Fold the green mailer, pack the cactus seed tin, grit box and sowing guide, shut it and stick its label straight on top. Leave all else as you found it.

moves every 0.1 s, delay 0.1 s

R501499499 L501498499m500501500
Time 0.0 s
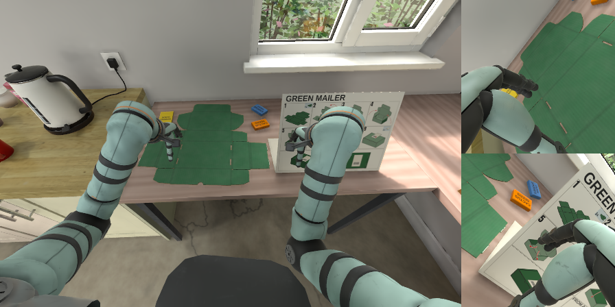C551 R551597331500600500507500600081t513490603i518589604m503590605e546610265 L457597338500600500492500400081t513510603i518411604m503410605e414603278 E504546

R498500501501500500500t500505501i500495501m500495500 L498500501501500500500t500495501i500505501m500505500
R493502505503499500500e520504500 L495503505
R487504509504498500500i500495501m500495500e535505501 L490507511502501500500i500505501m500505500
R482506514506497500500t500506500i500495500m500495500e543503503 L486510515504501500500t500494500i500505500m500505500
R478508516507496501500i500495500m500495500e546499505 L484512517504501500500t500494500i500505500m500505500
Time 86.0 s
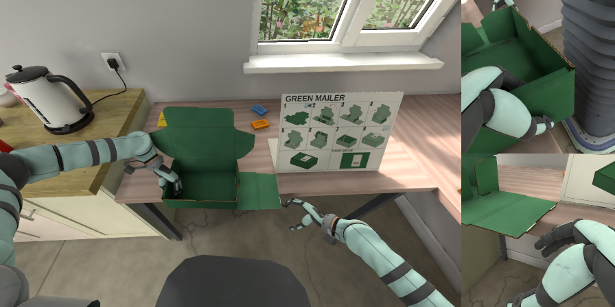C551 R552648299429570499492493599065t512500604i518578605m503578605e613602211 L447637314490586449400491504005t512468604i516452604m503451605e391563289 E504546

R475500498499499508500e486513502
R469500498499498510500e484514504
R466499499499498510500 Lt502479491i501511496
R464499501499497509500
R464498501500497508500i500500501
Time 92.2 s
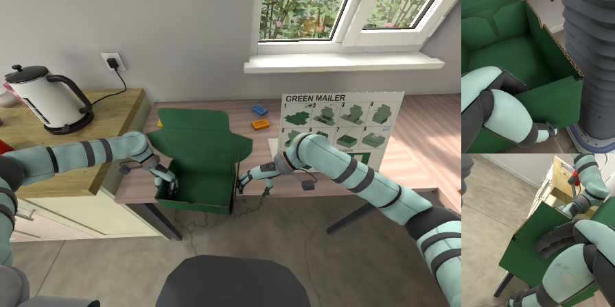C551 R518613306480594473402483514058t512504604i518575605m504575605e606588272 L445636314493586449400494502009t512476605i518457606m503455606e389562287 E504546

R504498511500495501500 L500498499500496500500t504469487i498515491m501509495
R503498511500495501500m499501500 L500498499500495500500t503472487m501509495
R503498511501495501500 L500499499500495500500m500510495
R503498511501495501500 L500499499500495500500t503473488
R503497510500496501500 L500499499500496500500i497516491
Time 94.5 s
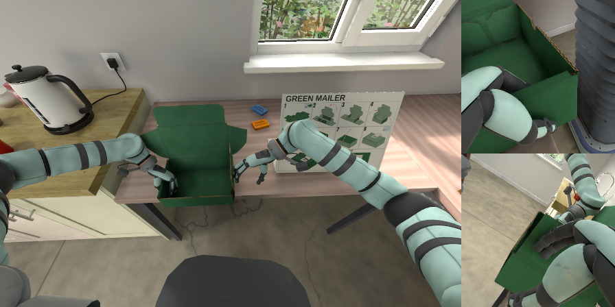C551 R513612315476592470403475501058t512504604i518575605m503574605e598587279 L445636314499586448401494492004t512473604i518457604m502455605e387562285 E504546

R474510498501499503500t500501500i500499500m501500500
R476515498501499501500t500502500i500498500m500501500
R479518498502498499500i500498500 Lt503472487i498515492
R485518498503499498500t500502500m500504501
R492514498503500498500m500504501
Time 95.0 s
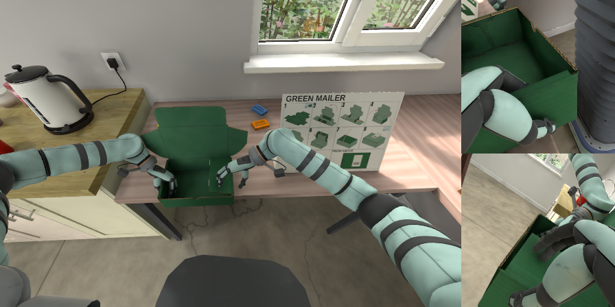C551 R500620315474592471404472497053t512506604i518572605m503570604e588593281 L445636314498586448401493492004t512473604i518457604m502456605e387562285 E504546

R497507498m500503501
Rm500503501
hold
hold
R501503501501499496500t500501500i500499500m500500499
R501507502503498493500t500508500i500495500m500497499
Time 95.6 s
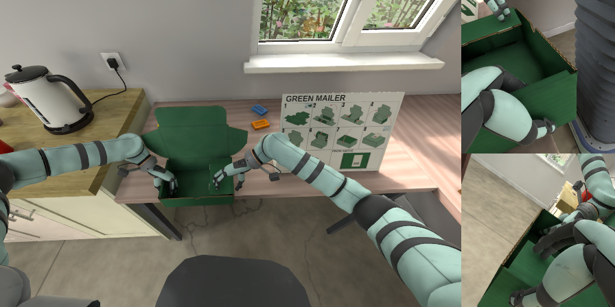C551 R499623314475593473404473497054t513506604i518572605m504574606e586594281 L445636314498586448401493492004t512473604i517457604m502456605e387562285 E504546

R500509502504499492500t501517498i500489499m500494499
R500512502504499491500t501519498i500488499m500492500
R501516503504499490500t501517497i500489499m500491499
R501521503505500489500t499511498i499494499m500494499e490501502
R501524503505501491500t498514497i499491498m500493499
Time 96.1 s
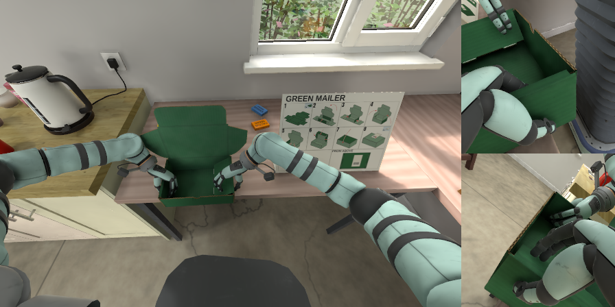C551 R499629317491597479401489493035t515518604i518562605m504568605e583591285 L445636314498586449401493492004t512472604i517457604m502456605e387562285 E504546

R501524502504501494500t498515497i499492499m500494500
R500516501t498514497i500493499m500494500 Lt502472487m502510494
Rt500516496i500492499m500495500
R502507499t500517496
R503507500t500518495i499491498m500497499 Lm500509495
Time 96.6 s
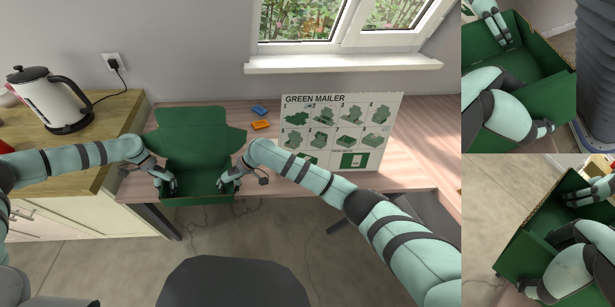C551 R500636318500599484400499494023t515521603i518556603m504559604e580593285 L445636314498586449401493492004t512472604i517457604m504456605e387562286 E504546

R503507500t500519495i499490498
R504507499t500519494m500496499
R505507499t500520494i499488498
R505507500t500520493i499487496
R506508500t500520493i499486496m500494498
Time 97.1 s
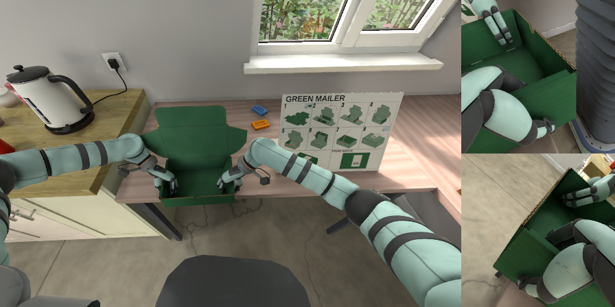C551 R501636319499599484400498494022t516524603i518558604m504560605e581593285 L445636314499586449401494492004t512472604i517457604m504456605e387562286 E504546

R506508500t500521493i499485496
R506507500
R507507500
hold
hold
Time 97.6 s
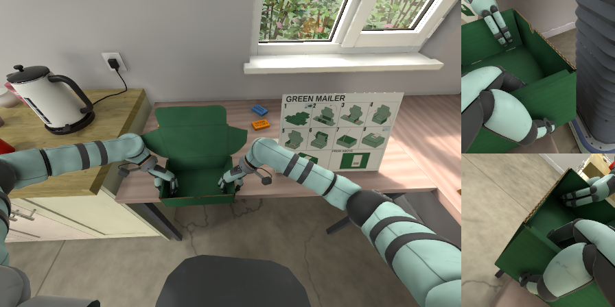C551 R502636319499599484400498494021t516527603i518560604m504562605e582593284 L445636314499586449401494492004t512472604i517457604m504456605e388562286 E504546

hold
R505505500
R505502500t500514495i499487497m500494498
Rt500505498i500495499m500498499
Rt500499500i500501500m500501500
Rt500498500m500501500
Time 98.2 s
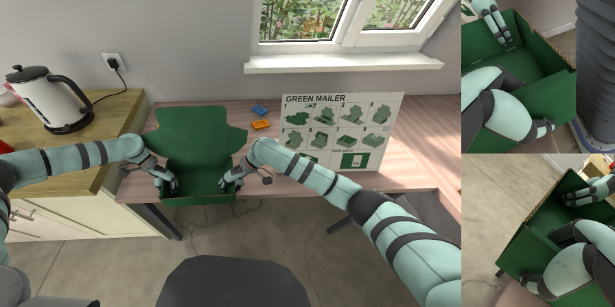C551 R502636318499599484400498494022t515527603i518561605m504563605e582593284 L445636314498586449401493492004t512472604i517456605m504455605e387562285 E504546

Rt500498500i500501500m500501500
Rt500498500
hold
R498502499500499500500
R495503500
R493503501500499500500
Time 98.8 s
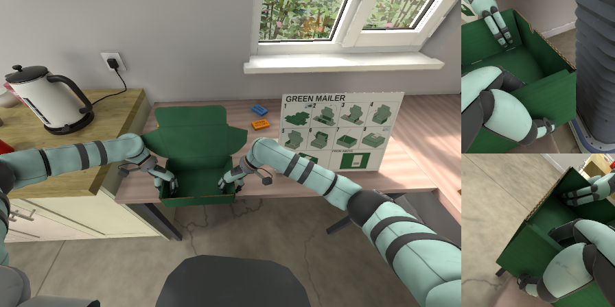C551 R502637318499599484400498493027t515525603i518564604m504565605e582593284 L445636314498586449401493492004t512472604i517456605m504455605e387562285 E504546

R493502500t497499501i499499501
Rt497513498i499493500m500496500
R501501500t499525492i499486497m500492498
R503501500t500530489i499485496m500491498
R502500499500499500500t500529489i500485496m500492498
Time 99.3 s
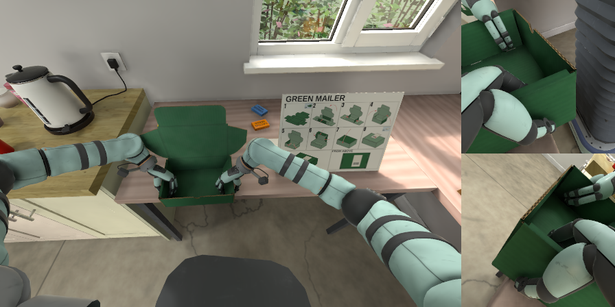C551 R500638319500599484400499492026t516522604i518560605m504562605e579593285 L445636314498586449401493492004t512472604i517456604m504455605e387562285 E504546

R502500499t500527489
R503500500 L502499499500500499500
R503500499t500525489
R503500499t500523490m500493498 Li499515492
R504500499
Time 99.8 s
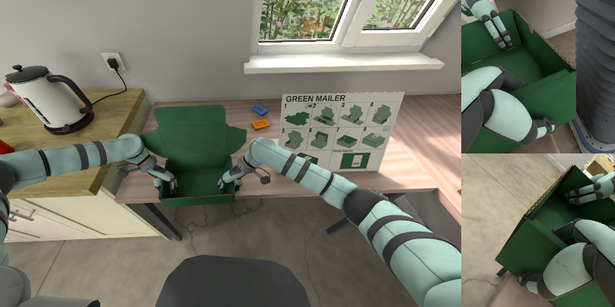C551 R502638319500599484400499491020t516527603i518559605m504560604e580593284 L445636314499586449400494492004t512472604i517456604m504455605e387562285 E504546

R504500499
Rt500522491i499483495m500491498 L501498499i498514493
hold
hold
Li501516492
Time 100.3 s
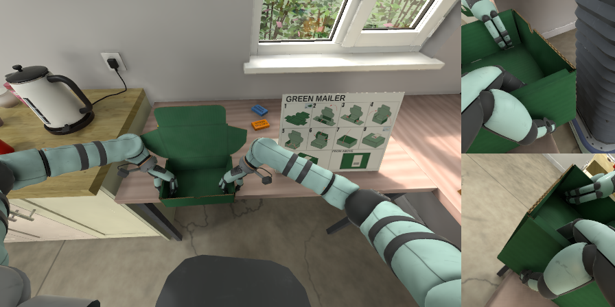C551 R503638319500599484400499491014t516531602i518557604m504558604e581593284 L445636314499586449400494492004t512472604i516456604m504455605e387562285 E504546

Rt500522490i499484495m500492498
hold
hold
Rt501522490m500495499
Ri500488496m500495499
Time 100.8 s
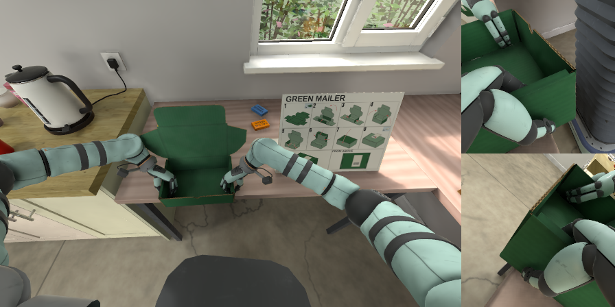C551 R503638319501599484400499491005t515534602i517551603m504552603e581593284 L445636314499586449400494492004t511472604i516456604m504455605e387562285 E504546

hold
R499499499498500500500
R498499499492500499500t501521489m500496498
R498500500488499499500
R498500500488498499500
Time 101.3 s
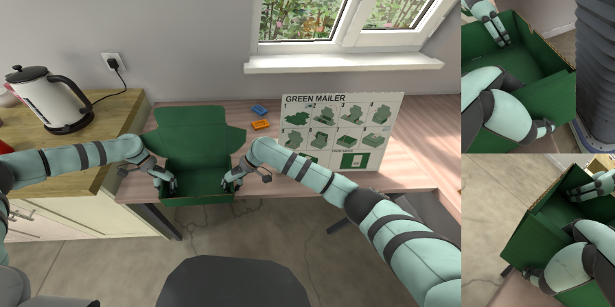C551 R503638319502598479400500491004t515535602i518551604m503551604e580592285 L445636314499586449400494492004t511472604i516456604m504456605e387562285 E504546

R498500500488499499500
R498501500487499498500
R498501500486499498500
R498502500485499498500
R498504500487500499500t501512495i500495498m500499499
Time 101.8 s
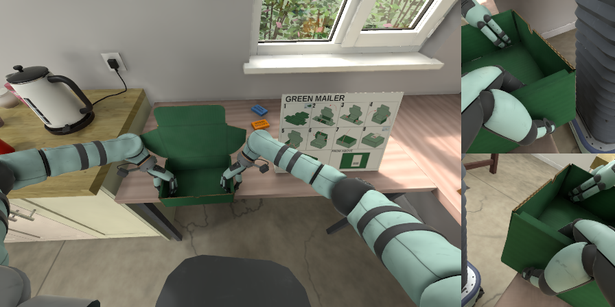C551 R503638320505591460401501488004t514534603i518550604m503551603e572588290 L445636314499586449401494492004t511472604i516456604m504456605e387562285 E504546

R499507500490500499500t501501500i500501500m500501500
R500509499t502501499i500502500m500502500
R501511499t502501499i500503500m500503500
R501511498t501502499m500501500
R502511498i500499500m500498500
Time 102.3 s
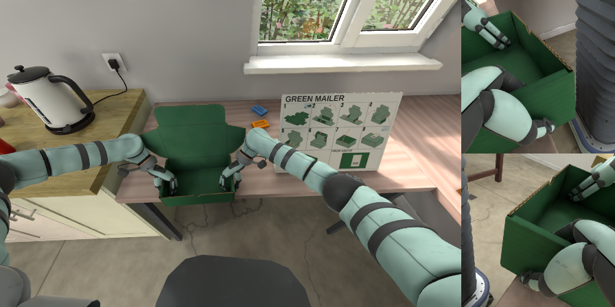C551 R502638321507588454401501487010t514529603i518551604m503552603e567587292 L445636315499586449401494492004t511472604i516456604m504456605e387562286 E504546

R502506498t500504499
R502498498
R502495498t501505498
R501496498t502506498
hold
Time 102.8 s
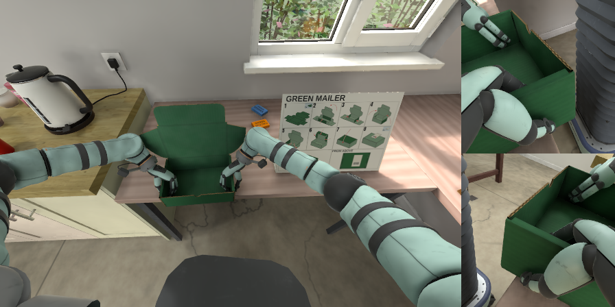C551 R502637320507587452401501487008t513529603i518550604m503550603e568587291 L445636314499586449400494492004t512472604i516456604m504455605e387562285 E504546

Rt502506498
Rt503507498
Rt501498501i500502502m500502503 Lt501480492i501511495m500507497
R500498498t500496502i500500502m500500503 L500499499500501498500t500494498i501503499m500502499
R501498499i500498501m500498502 L499499500500502496500t500501500i499500500m500499500
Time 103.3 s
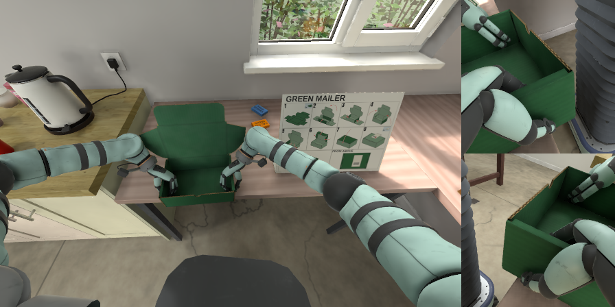C551 R502637319507586450401501487009t512529603i518551604m503550603e567586291 L445636314499586449400494492004t512472604i516456605m504455605e387562285 E504546

R501498499i500495500m500495500 L498499500500503496500t500501500i499499500
R501497499499499501500t500499500i500494500m500495500 L498500500500503496500t499502500i499499500m500498500
R501497500i500496500m500499500 L499503500t500502499i499499499m500498499
Rt501507499i500497499m500499499 L499506499t500505500i499494500m500493500
R502498499500500500500t501513497i500494497m500497498 L500508499t500502500i501492499m500493500
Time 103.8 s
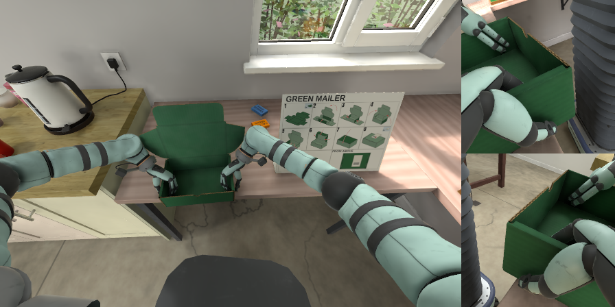C551 R502636319507586449401500486010t512525605i518548606m503548606e567586292 L444637314503586449400501496010t512475604i516453605m503453605e388564285 E504546

Rt502517494i499490495m501495497 L499510499t501500501i502492500
Ri499489495m501494497 L499512498i502497500
Rt501514495i499488495m501493497 L499514497
hold
Rm500493497 L498510497
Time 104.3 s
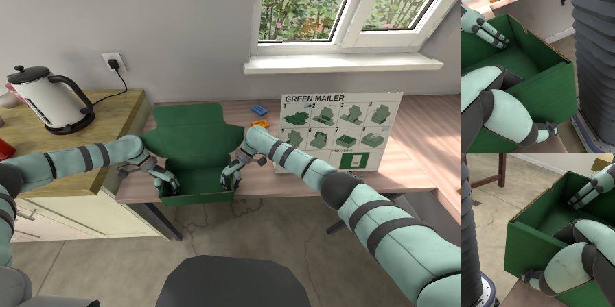C551 R502636320508586449401500486005t513531604i517548605m504548605e566586293 L445638316502588452400501497018t513476605i517445605m504446604e388565286 E504546

L498500496e501508498
L498492496m499499501
L499492497
hold
R501497497
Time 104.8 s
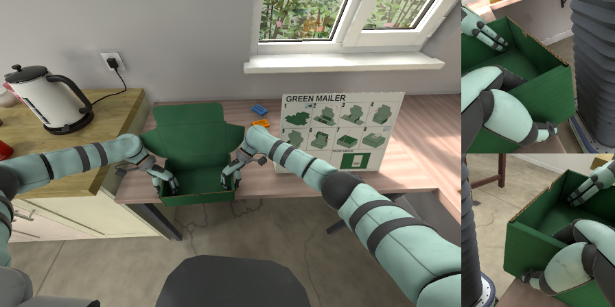C551 R503636319508585449401501486004t513531604i517548605m504548605e567586291 L444636314502586450400501496018t513476605i517445605m503445605e387565283 E504546

Lm501500500
L501498499
hold
hold
L501498500
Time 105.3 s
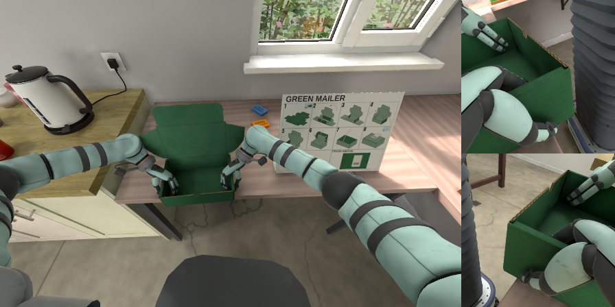C551 R502636319508586449401501486004t513531604i517548605m504548605e567586292 L444636314503586448400501496018t513476605i517445605m504445605e387565283 E504546

hold
hold
Lt500499500i500499501m500501500
R501499499 Lt500495500i500503501m500505500
R501499500500499500500t501513495i500490496 Lt500495500i500504500
R501499501 L501498500t500495500i500506500m500505500
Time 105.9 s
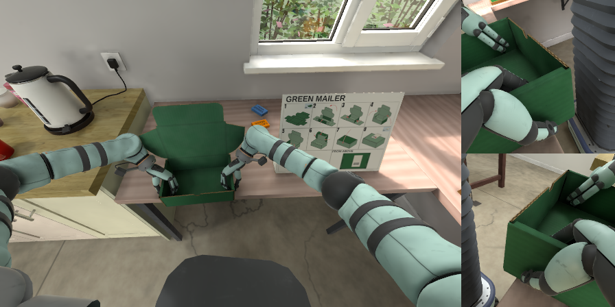C551 R502636320508586449401500486004t513531604i517548605m504548605e567586292 L444636315503586448400501496014t513473605i517446606m504448606e387565283 E504546

R500499501501500500500 L500498501501499500500t500495500i500506500m500505500
R495498503503501500500t501512496 L495498503503499500500t500500499i500506500m500505500
R489498505506501501500i499491497 L489498507506500501500t500498499i500502499m500501499
R482498508510502501500m500494498 L482498512510501501500t500492497i500504498m500501498
R477498512513503501500 L476498515513501500500t501487496i500506497m500503498
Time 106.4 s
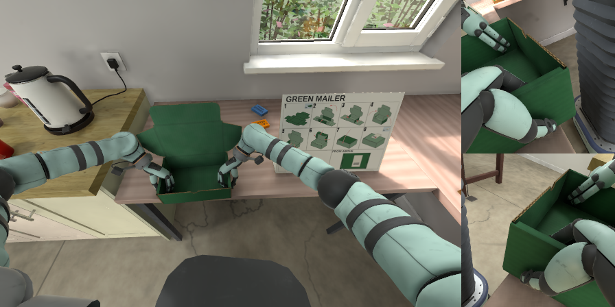C551 R500636322507588453401501486005t513530604i518547605m504547605e564585292 L442636317503588452400501495007t513472605i517452606m504452606e386564282 E504546

R475497513515503502500 L473498516514501500500t502484495i500508497m500504498
R474497513515503502500 L474498517515500501500t502486495
R475498514515503502500 L474498517515500501500m500505498
R476498513515503502500 L475498516514501501500
R480498510512502501500 L480498512511501501500
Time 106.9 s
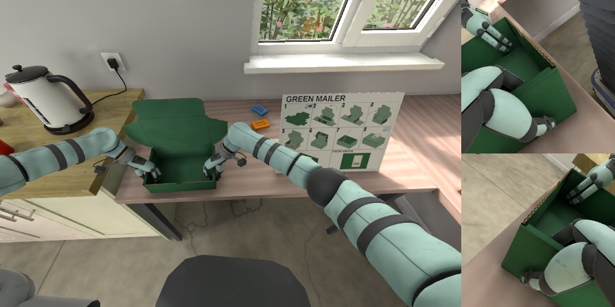C551 R484636331503598479400501492005t513530604i517547605m503547606e557584293 L426636328502598479400501497005t513469604i518452605m504452605e382562277 E504546

R486499507508502501500t501510497i500494498m500496498 L486498509508500501500t501490497i499507498m500504498
R493499503505501501500t500503499i500498499m500499499 L493499505505500501500t500497499i500502499m500501499
Rt500499500i500501500m500501500 Lt500501500i500499500m500499500
Rt500499500i500501500m500501500 L501498499t500501500i500498500m500499500
Rt500498500i500502500m500502500 L501498499500500500500t500501500i500498500m500498500
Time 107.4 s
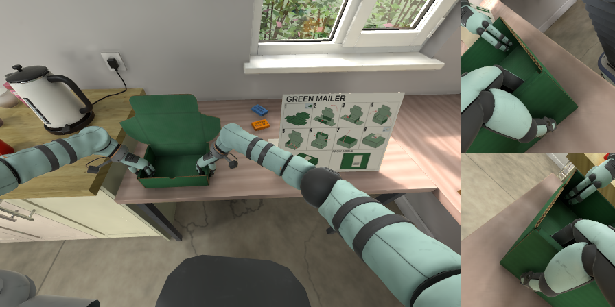C551 R479636334501599489400501494008t512528604i518548605m503549606e554583293 L420636332501599490400500498008t513471604i518451605m504451606e381562275 E504546

Rt500498500i500502500m500502500 Lt500502500i500498500m500497500
Rt500495500i500507500m500507500 Lt500506500i500494500m500494500
Rt500491500i500510500m500511499 Lt500509500i500491500m500491500
Rt500493500m500509499
Rm500505499
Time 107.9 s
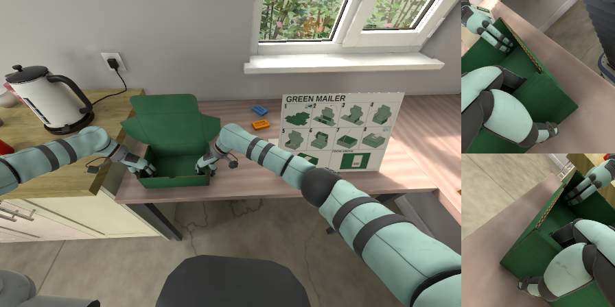C551 R479636334501599489400501494023t512522605i518557605m503557606e554583293 L420636332501599489400501498023t513478604i518443605m503443606e380562275 E504546

Rm500501500 Li499499500
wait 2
L501498498
hold
L501498499
hold
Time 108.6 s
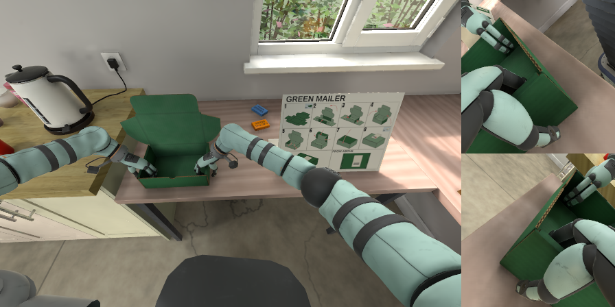C551 R479636334501599489400501494028t512519604i518560605m503560605e554583293 L420636332501599489400501498028t513481604i517441605m503440606e380562275 E504546

hold
hold
R502498499 L501498498
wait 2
R501498498
L501498499
hold
R501492498 L501492498
R501482496 L501482496
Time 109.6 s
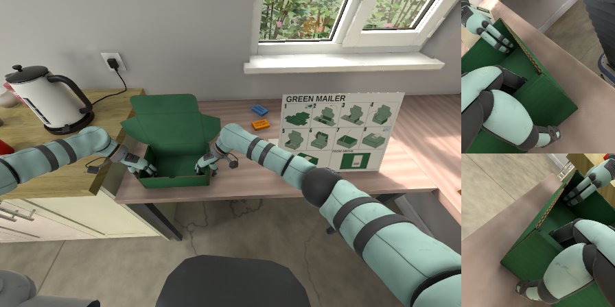C551 R479636334501599489400501494028t512519604i518560605m503560605e554584293 L421636332501599489400501498028t513481604i517441605m503440606e380562275 E504546

R502469494 L501470494e493480495
R502456492 L502458493e492473494
R508452489 L508453492500497500500t500502500i500498500m500499500
R517455486 L518455492500493500500
R528463483 L528464493500489499500t500504500i500496500m500496500
